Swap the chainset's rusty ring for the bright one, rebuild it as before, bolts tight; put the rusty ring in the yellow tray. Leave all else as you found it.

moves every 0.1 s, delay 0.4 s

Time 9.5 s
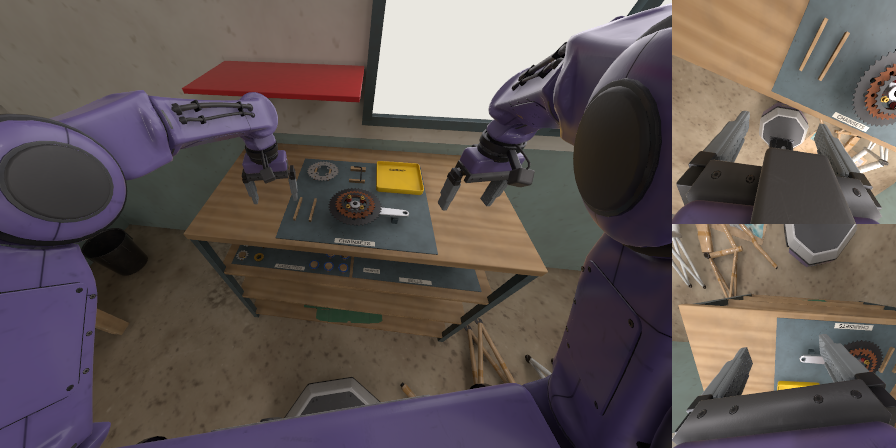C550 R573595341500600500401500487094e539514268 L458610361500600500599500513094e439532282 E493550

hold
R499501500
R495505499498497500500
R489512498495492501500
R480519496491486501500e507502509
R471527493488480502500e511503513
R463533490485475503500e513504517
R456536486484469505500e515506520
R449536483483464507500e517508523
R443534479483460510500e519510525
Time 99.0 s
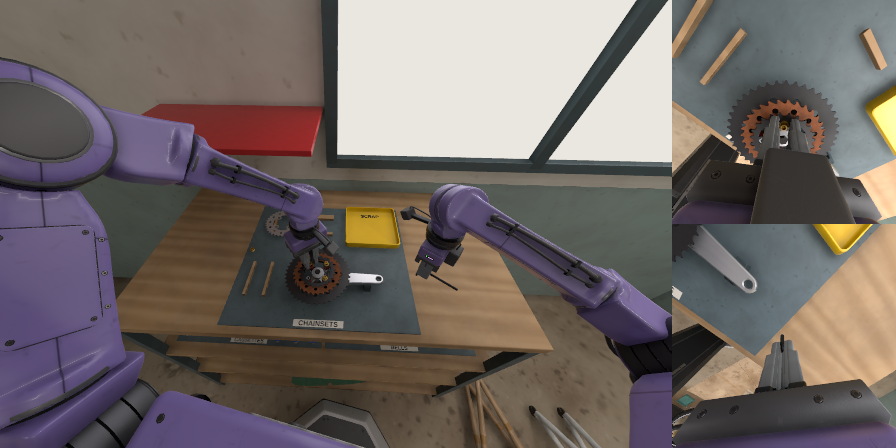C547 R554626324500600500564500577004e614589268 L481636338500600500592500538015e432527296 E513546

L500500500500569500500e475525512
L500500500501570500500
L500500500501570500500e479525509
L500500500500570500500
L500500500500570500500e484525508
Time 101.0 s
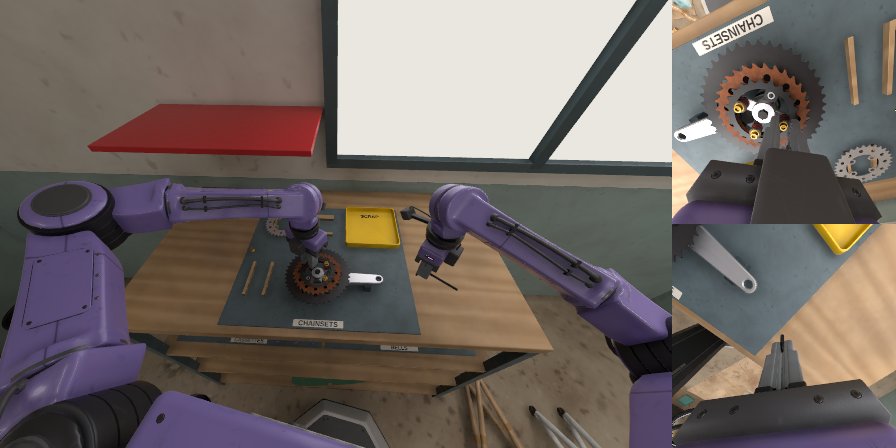C547 R554626324500600500564500577004e614589269 L481635338500600500430500572015e405564308 E513546

L500500500500495500500
L500500500500474500500e499497499
L500500500500452500500
L500500500500436500500
L500500500500430500500e504484498
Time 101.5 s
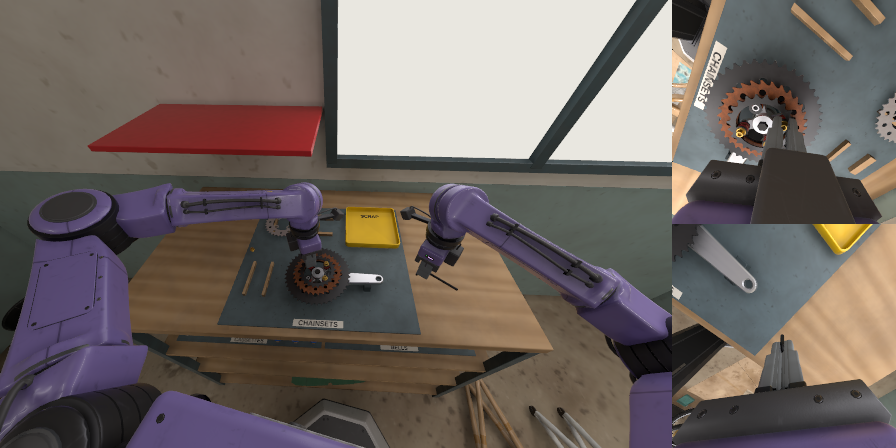C547 R554626324500600500564500577004e614589269 L481635338500600500463500593009e404567309 E513546

L500500500500428500500
L500500500500427500500
L500500500500427500500e506482497
L500500500500427500500
L500500500500428500500e507482497
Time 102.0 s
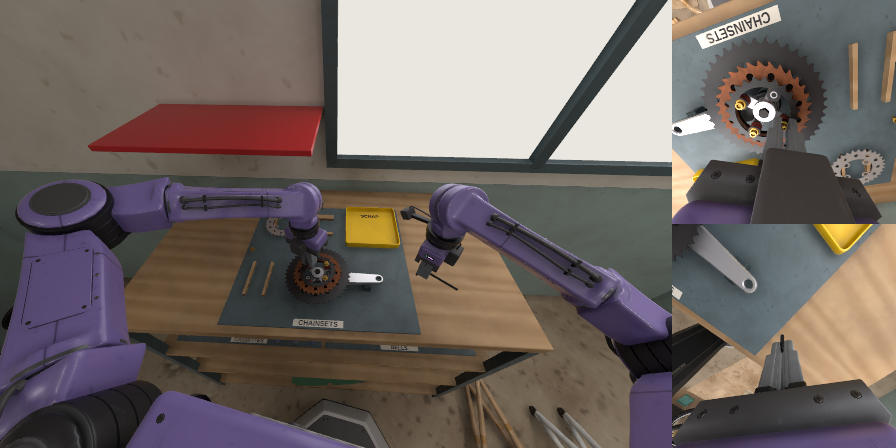C547 R554626324500600500564500577004e614589269 L481635338500600500404500528009e405561308 E513546

L500500500500428500500
L500500500500428500500e510480496
L500500500500427500500
L500500500499427500500e513478494
L500500500499427500500
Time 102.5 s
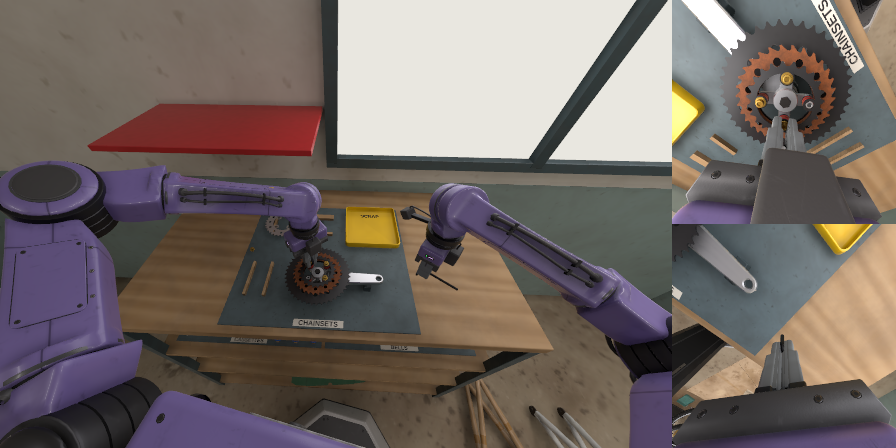C547 R554626324500600500564500577004e614589269 L481635338500600500433500426009e409553306 E513546

L500500500500427500500e517476493
L500500500500427500500
L500500500500428500500e521476491
L500500500500428500500
L500500500500428500500e526476488
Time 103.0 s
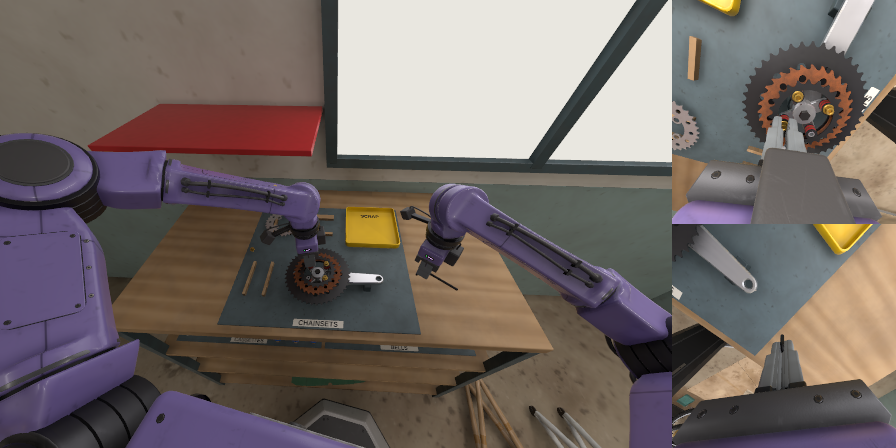C547 R554626324500600500564500577004e614589269 L481635338500600500539500408009e415542304 E513546

L500500500499427500500
L500500500499427500500e531478486
L500500500500428501500
L500500500500428501500e535481485
L500500500500428501500
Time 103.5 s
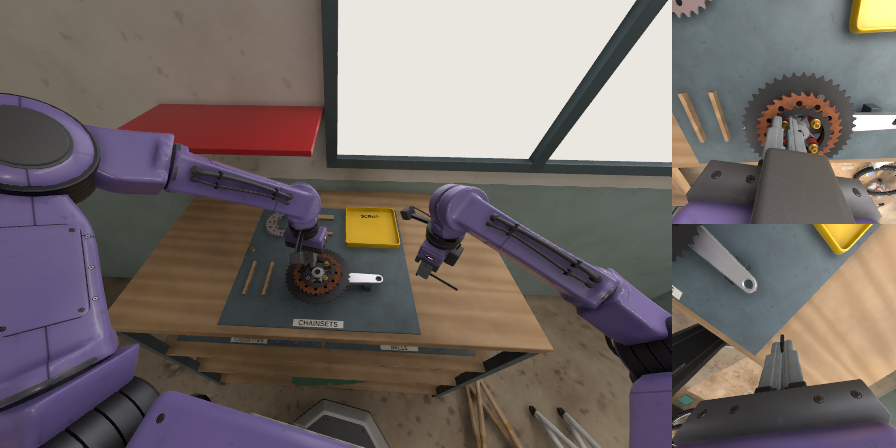C547 R554626324500600500564500577004e614589269 L481635338501600500600499495009e426531299 E513546

L500500500500427500500e534486485
L500500500500432500500
L500500500500453500500
L500500500500477501500
hold
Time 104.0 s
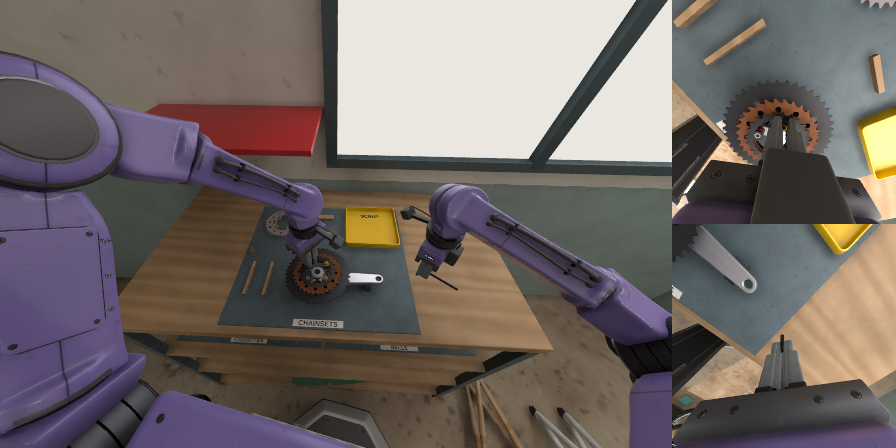C547 R554626324500600500564500577004e614589269 L481635338501600500547500588009e441523292 E513546

hold
L500500500500500500500
L500500500500504500510
L500500500500524500507
L500500500500547500500e474507511
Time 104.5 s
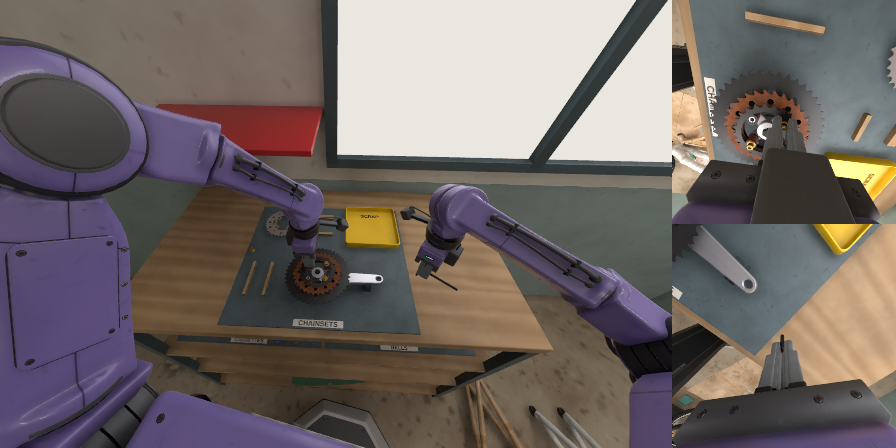C547 R554626324500600500564500577004e614589269 L481635338500600500507500600009e447521289 E513546

L500500500500564500500
L499500500500569500500
L499500500500570500500e464516515
L500500500500570500500
L500500500500570500500
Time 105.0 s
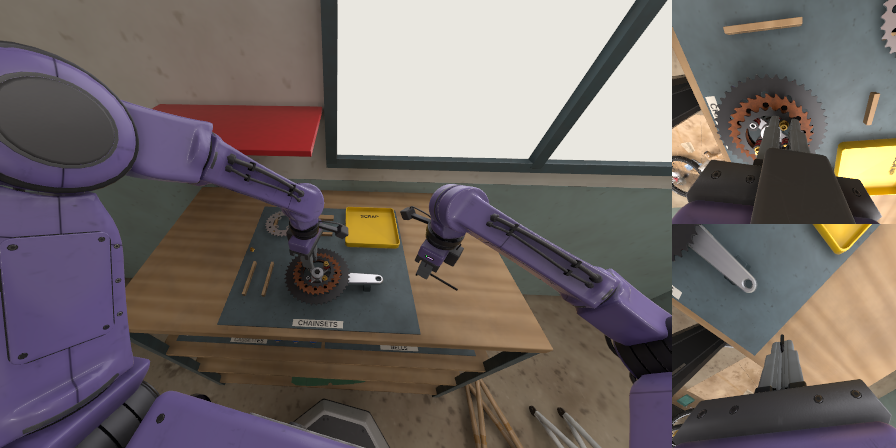C547 R554626324500600500564500577004e614589269 L481635338500600500551500586016e440523292 E513546

L500500500500570500500e468522514
L500500500500570500500
L500500500500570500500e471526513
L500500500500570500500
L500500500500570500500
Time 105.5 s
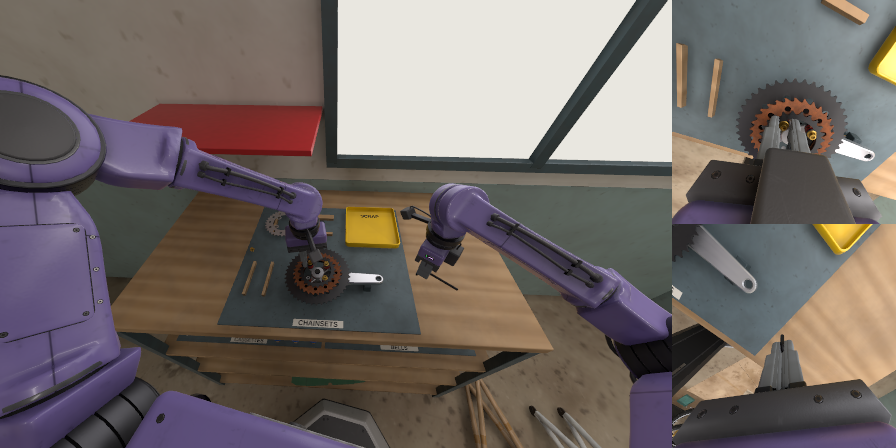C547 R554626324500600500564500577004e614589269 L481635338500600500600500505016e429529297 E513546

L500500500500570500500e480525508
L500500500500570500500
L500500500500571500500
L499500500500571500500e485523506
L500500500500570500500
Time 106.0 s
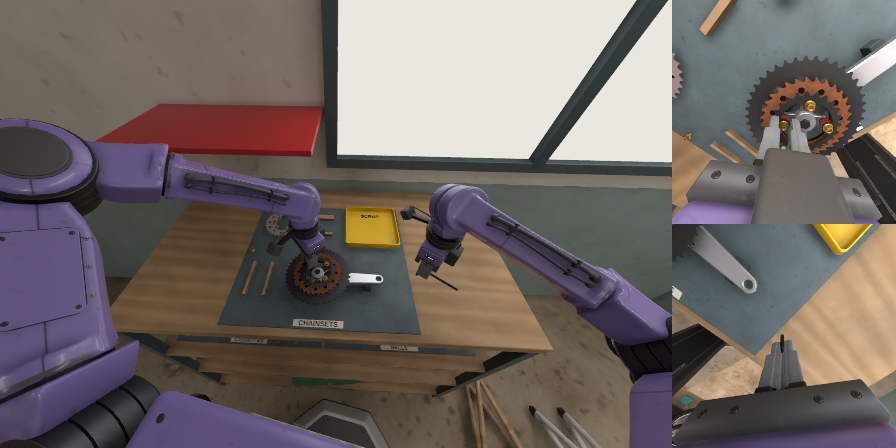C547 R554626324500600500564500577004e614589269 L481635338500600500541500409016e415542304 E513546

L500500500500570500500
L500500500500570500500e490521504
L500500500500571500500
L500500500500570500500
L500500500500570499500e492519503
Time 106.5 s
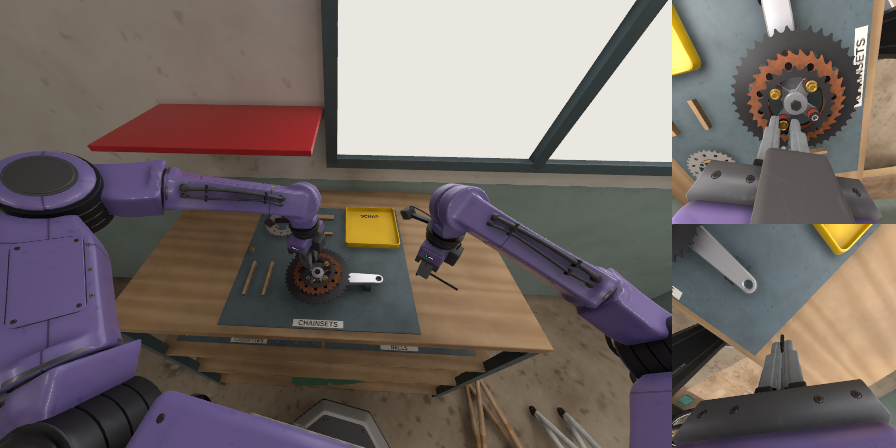C547 R554626324500600500564500577004e614589269 L481635338500600500438500422016e409552306 E513546

L500500500500570499500
L500500499500571500500e492520502
L500500500501571500500
L500500500500567500500
L500500500500546500500
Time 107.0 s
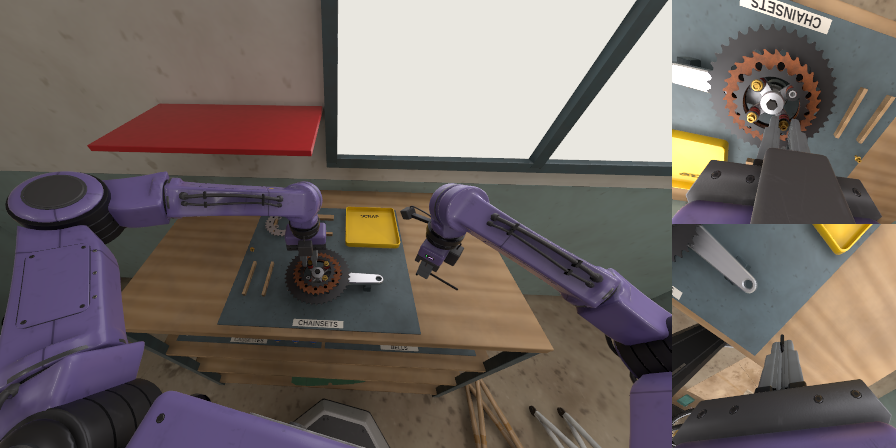C547 R554626324500600500564500577004e614589269 L481635338500600500402500519016e405561308 E513546

L500500500500523500484
L500500500500506500500
L500500500500495500500
L500500500500474500500e500495499
L500500500500452500500
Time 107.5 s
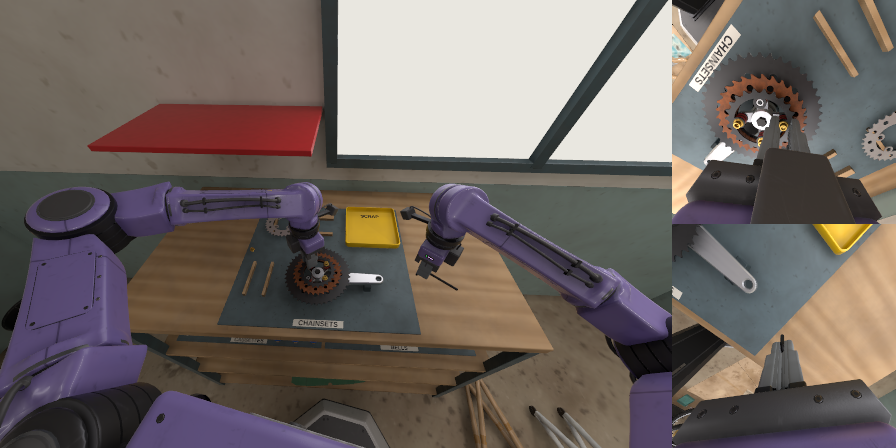C547 R554626324500600500564500577004e614589268 L481635338500600500448500586011e404566308 E513546

L500500500500436500500e502487498
L500500500500429500500
L500500500500428500500e505484498
L500500500500427500500
L500500500500427500500e506482497
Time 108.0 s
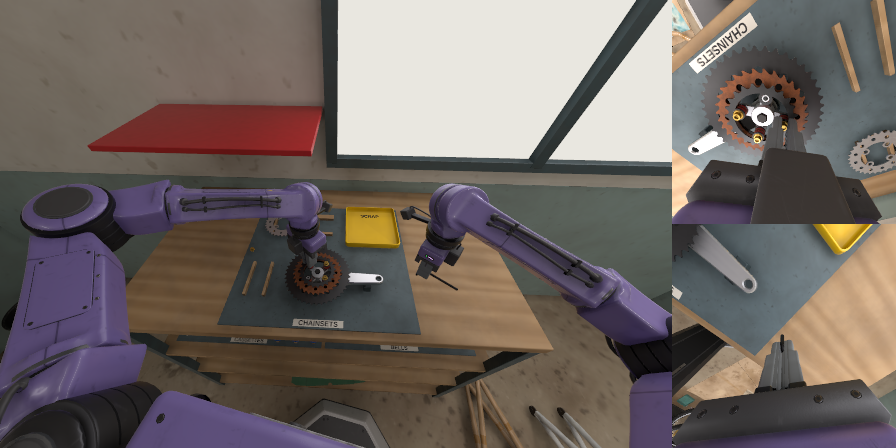C547 R554626324500600500564500577004e614589269 L481635338500600500415500553008e405563308 E513546

L500500500500427500500
L500500500500428500500e508481496
L500500500500428500500
L500500500500428500500e510479495
L500500500500427500500
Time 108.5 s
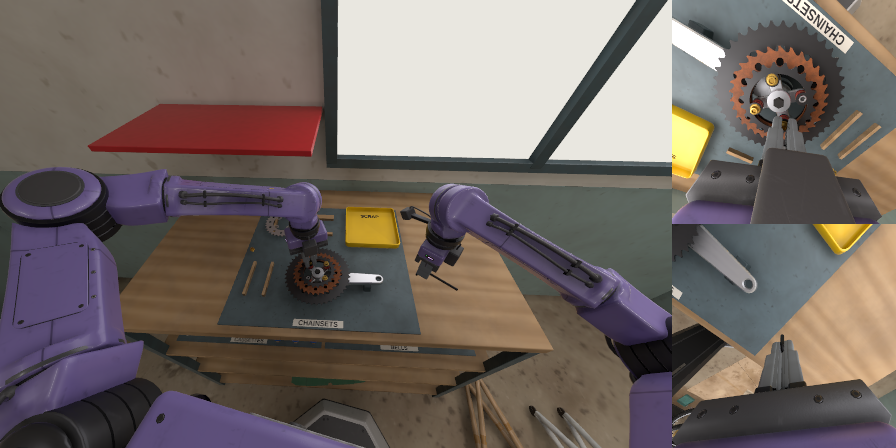C547 R554626324500600500564500577004e614589269 L481635338500600500416500446008e407555307 E513546

L500500500500427500500e513477494
L500500500500427500500
L500500500500427500500e517476492
L500500500500428500500
L500500499500428500500
